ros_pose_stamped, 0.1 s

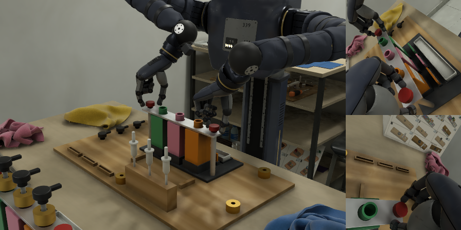R 523 -58 959, 0 0 -100, 78 -62 0, 20, tips 16 22 124, 15 72 125, 7 43 69, -10 41 60, -22 40 55. L 566 191 958, 0 1 -100, 25 97 1, 20, tips 16 -22 124, 15 -70 125, 7 -44 69, -10 -41 61, -21 -39 55. Base. Camera 1445 732 1371, -74 -57 -35, -61 79 0
right_pose: {position: {x: 0.5229, y: -0.0579, z: 0.9592}, orientation: {x: 0.901, y: 0.435, z: -0.002, w: 0.001}}
right_gripper: {position: 0.0201}
right_thumb: {thumb_x: 0.0164, thumb_y: 0.0221, thumb_z: 0.1240}
right_index: {index_x: 0.0148, index_y: 0.0716, index_z: 0.1255}
right_middle: {middle_x: 0.0067, middle_y: 0.0430, middle_z: 0.0695}
right_ring: {ring_x: -0.0105, ring_y: 0.0415, ring_z: 0.0600}
right_little: {little_x: -0.0218, little_y: 0.0399, little_z: 0.0549}
left_pose: {position: {x: 0.5659, y: 0.1909, z: 0.9577}, orientation: {x: -0.127, y: -0.992, z: -0.004, w: 0.002}}
left_gripper: {position: 0.0201}
left_thumb: {thumb_x: 0.0156, thumb_y: -0.0222, thumb_z: 0.1241}
left_index: {index_x: 0.0149, index_y: -0.0705, index_z: 0.1249}
left_middle: {middle_x: 0.0067, middle_y: -0.0441, middle_z: 0.0685}
left_ring: {ring_x: -0.0097, ring_y: -0.0408, ring_z: 0.0609}
left_little: {little_x: -0.0213, little_y: -0.0392, little_z: 0.0549}
base: {forward: 0.0000, left: 0.0000, turn_left: 0.000}

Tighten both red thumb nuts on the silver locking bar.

right_pose: {position: {x: 0.5229, y: -0.0585, z: 0.9587}, orientation: {x: 0.775, y: 0.632, z: -0.002, w: -0.001}}
right_gripper: {position: 0.0200}
right_thumb: {thumb_x: 0.0150, thumb_y: 0.0227, thumb_z: 0.1242}
right_index: {index_x: 0.0147, index_y: 0.0711, index_z: 0.1253}
right_middle: {middle_x: 0.0058, middle_y: 0.0433, middle_z: 0.0730}
right_ring: {ring_x: -0.0104, ring_y: 0.0404, ring_z: 0.0649}
right_little: {little_x: -0.0213, little_y: 0.0398, little_z: 0.0563}
left_pose: {position: {x: 0.5664, y: 0.1892, z: 0.9577}, orientation: {x: 0.093, y: -0.996, z: 0.000, w: 0.000}}
left_thumb: {thumb_x: 0.0146, thumb_y: -0.0223, thumb_z: 0.1242}
left_index: {index_x: 0.0149, index_y: -0.0699, index_z: 0.1247}
left_middle: {middle_x: 0.0063, middle_y: -0.0435, middle_z: 0.0731}
left_ring: {ring_x: -0.0098, ring_y: -0.0407, ring_z: 0.0624}
left_little: {little_x: -0.0208, little_y: -0.0397, little_z: 0.0575}
base: {forward: -0.0001, left: 0.0000, turn_left: 0.000}
